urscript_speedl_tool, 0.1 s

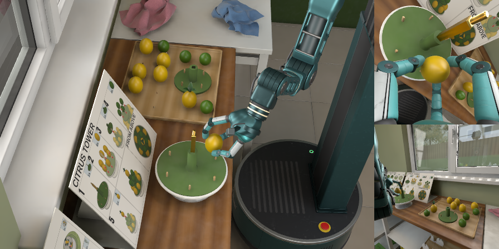R 119 1165 1004, -67 74 8, -16 -25 96, 46, tips 0 -33 152, 25 14 151, -28 16 152. Base. Camera 1320, 3 74 68, 100 -4 0

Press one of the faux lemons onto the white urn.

speedl(in_tool([0.127, -0.179, 0.047, 0.51, 0.13, -0.36]), a=5)
rq_move(201)
set_thumb([0.000, 0.000, 0.000])
set_index([0.000, 0.000, 0.000])
set_middle([-0.010, 0.000, 0.000])
set_base([0.000, 0.000, 0.00])
